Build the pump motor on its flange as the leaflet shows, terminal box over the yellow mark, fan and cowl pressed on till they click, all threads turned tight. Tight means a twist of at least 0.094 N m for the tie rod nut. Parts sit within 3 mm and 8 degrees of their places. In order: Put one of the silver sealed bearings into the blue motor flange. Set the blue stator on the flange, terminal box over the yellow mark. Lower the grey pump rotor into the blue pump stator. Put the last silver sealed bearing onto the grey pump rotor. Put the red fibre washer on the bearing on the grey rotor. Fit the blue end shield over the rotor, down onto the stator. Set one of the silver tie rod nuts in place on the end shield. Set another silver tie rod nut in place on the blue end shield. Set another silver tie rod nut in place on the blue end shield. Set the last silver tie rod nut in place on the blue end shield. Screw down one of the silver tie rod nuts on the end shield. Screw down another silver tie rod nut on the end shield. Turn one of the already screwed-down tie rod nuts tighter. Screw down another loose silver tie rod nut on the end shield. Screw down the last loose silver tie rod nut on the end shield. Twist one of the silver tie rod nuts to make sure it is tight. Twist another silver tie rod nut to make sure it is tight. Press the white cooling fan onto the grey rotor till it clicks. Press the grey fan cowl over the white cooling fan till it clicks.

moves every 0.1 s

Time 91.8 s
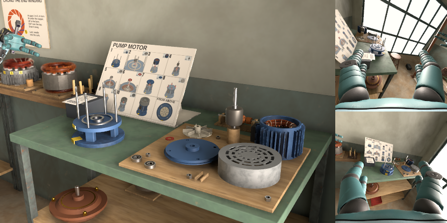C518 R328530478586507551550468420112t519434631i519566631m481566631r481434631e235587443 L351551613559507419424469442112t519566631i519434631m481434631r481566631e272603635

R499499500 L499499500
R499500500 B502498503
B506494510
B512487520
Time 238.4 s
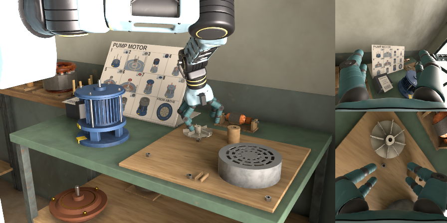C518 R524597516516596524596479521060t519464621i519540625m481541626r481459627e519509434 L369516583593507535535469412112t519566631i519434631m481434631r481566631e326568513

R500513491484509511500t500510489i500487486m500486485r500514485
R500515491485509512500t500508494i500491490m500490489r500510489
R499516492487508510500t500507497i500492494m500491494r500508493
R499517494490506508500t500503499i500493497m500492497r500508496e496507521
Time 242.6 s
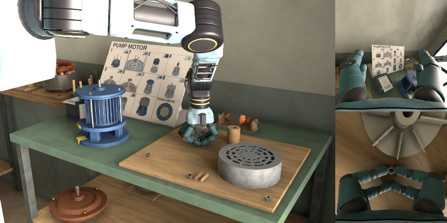C518 R522616512500600500599500515010t519488608i519514608m481507608r481493608e516518449 L369516583593507535535468412112t519566631i519434631m481434631r481566631e326569513

R477475499500490500500
R462467498500487500500
R451462498500485500500t500502499
R447460498500486500500
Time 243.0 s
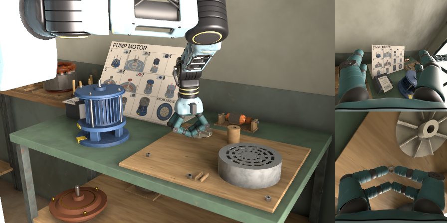C518 R511607511500600501596499529010t519488609i519514609m481507608r481493608e517512445 L369516583593507535535469412112t519566631i519434631m481434631r481566631e326569513

R446459499499487500500i500498499
R447458499499487501500e500481505
R447457499499487501500e498479508
R447457499499487501500
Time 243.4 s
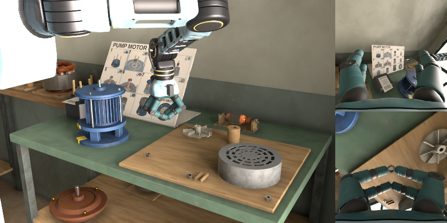C518 R495594511501600501591499542009t519488609i519514609m481507608r481493608e518506445 L369516583593507535535469412112t519566631i519434631m481434631r481566631e326568513

R445459500499487500500
R444461501500487500500
R442464502500487501500
R440468502500487501500
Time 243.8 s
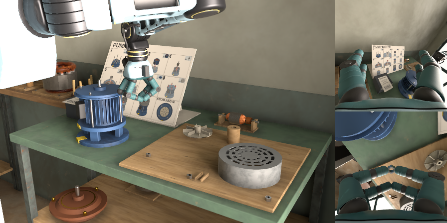C518 R474579512501600501582499557009t519488609i519514609m481507608r481493608e515500452 L369516583593507535535469412112t519566631i519434631m481434631r481566631e326568513

R439472503499487501500
R438476504499486501500e478486541
R441481504500486501500
R447486504500487501500
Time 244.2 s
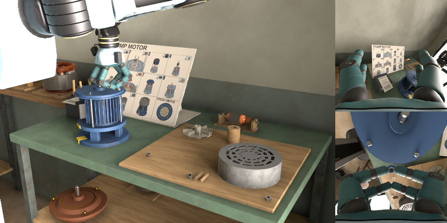C518 R455571513500600501573499568009t519488609i519514609m481507608r481493608e509495465 L369516583593507535535468412112t519566631i519434631m481434631r481566631e326568513

R459494502500490501500
R472501501500494501500
R486504500
hold
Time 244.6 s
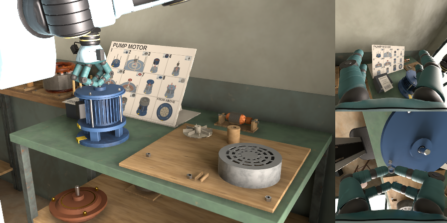C518 R441569514500600500565500576009t519488609i519514609m481507608r481493608e503495473 L369516583593507535535468412112t519566631i519434631m481434631r481566631e326568513

hold
hold
hold
hold
hold
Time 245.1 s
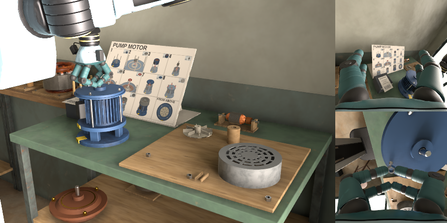C518 R441569515500600501565500576009t519488609i519514609m481507608r481493608e503495473 L369516583593507535535468412112t519566631i519434631m481434631r481566631e326568513

hold
R501500498
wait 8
R501508497
R501516496
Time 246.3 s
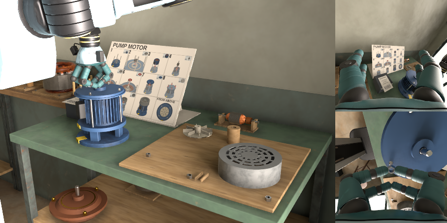C518 R441570514500600501565500576009t519488609i519514609m481507608r481493608e503496473 L369516583593507535535468412112t519566631i519434631m481434631r481566631e326568513

R501520496
R500518497
R500511498
R500505498
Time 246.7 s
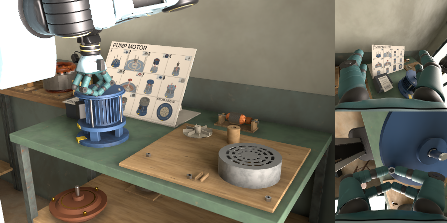C518 R441576514500600501565500576009t519488608i519514608m481507608r481493608e503499474 L369516583593507535535468412112t519566631i519434631m481434631r481566631e326568513

hold
hold
R500501498500504500500i500496499m500498499r500502499
R499500497499509499500t500503499i500494497m500495497r500505497
R498500496499521499500
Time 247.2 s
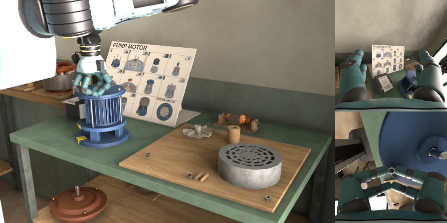C518 R441576514500600501568500573009t519488608i519513608m481507608r481494608e503499474 L369516583593507535535468412112t519566631i519434631m481434631r481566631e326568513

R496500495500534500500i500494497m500495497
R494501495500550500500i500494496
R491501495500561500500t500503498e496498505
R490500497500569500500
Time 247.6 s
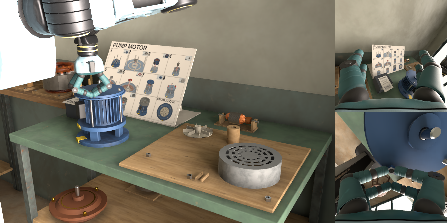C518 R439576513500600500592500540008t519489608i519513608m481506608r481494608e502499475 L369516583593507535535468412112t519566631i519434631m481434631r481566631e326568513

R489500499500571500500
R490500501500572500500
R491500503500572500500
R492500505500572500500
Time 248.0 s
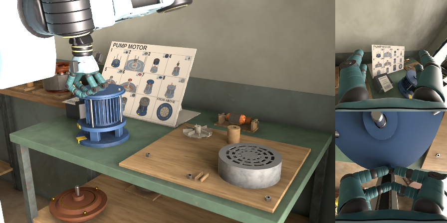C518 R435576513500600500590500457008t519488608i519513608m481506608r481494608e499499478 L369516583593507535535468412112t519566631i519434631m481434631r481566631e326568513

R494500506500570500500
R496500506500559500500e494500506
R498500504500546500500
R499500502500527500500
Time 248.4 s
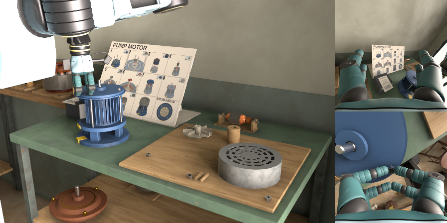C518 R433576516500600499528499404008t519488608i519512608m481506608r481494608e497500480 L369516583593507535535468412112t519566631i519434631m481434631r481566631e327568512

R500500499500513500500
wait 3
Rt500503499i500496499m500497498r500503498
R501499498t500501499i500499499m500499499r500501499
Rt500499500i500501500m500501500r500499500
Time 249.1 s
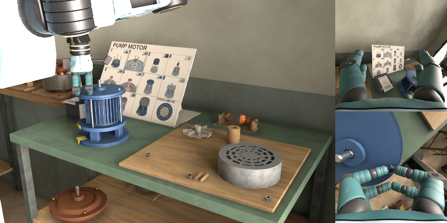C518 R433576516500600499516499401009t519487609i519512608m481506608r481494608e497500480 L369516583593507535535468412112t519566631i519434631m481434631r481566631e327568512

R501497498t500497500i500503500m500503500r500497500
R501487498t500495500i500505500m500505500r500495500
R502476499502500500500t500491500i500508500m500512500r500488500
R510475502507503498500t500493500i500505501m500511501r500489501
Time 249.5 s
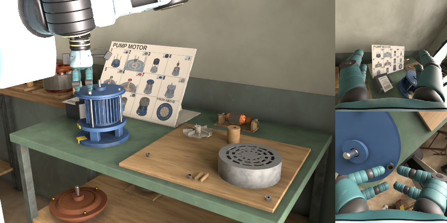C518 R433571516500600501516501401023t519480609i519519608m481514608r481486608e498498480 L369516583593507535535468412112t519566631i519434631m481434631r481566631e327568512

R521482505512506496500t500498501
R537491509517508495500t500501500
R549496512519508495500t500502500
R559500514520508495500r500499500
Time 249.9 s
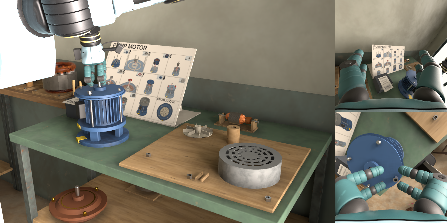C518 R446568520506598520508519402024t519480609i519520609m481520609r481481609e504494472 L369516583593507535535468412112t519566631i519434631m481434631r481566631e327568512

R563503513520508496500
R565507510520508496500e527506451
R566510507519508497500e525510447
R566515501517507497500e521515446
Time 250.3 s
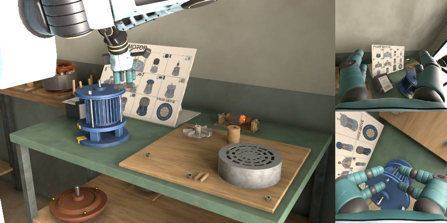C518 R469570525513590541500541409024t519480609i519520609m481520609r481480609e514496455 L369516583593507535535468412112t519566631i519434631m481434631r481566631e326568513

R565519495515507498500e517519445
R562524487513508500500e513520443
R558528479510508501500
R551532469506508503500
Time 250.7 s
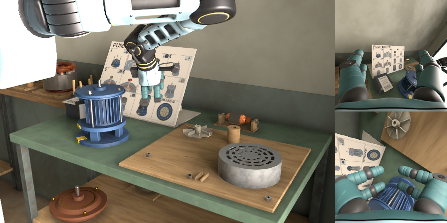C518 R491579521516584552492554416024t519480609i519520609m481520609r481480609e519502435 L369516583593507535535469412112t519566631i519434631m481434631r481566631e326568513

R544534461501508504500e499523444 Le500500500
R534534453497508506500e494521446
R527533447493508507500e491516449
R520530443489508507500
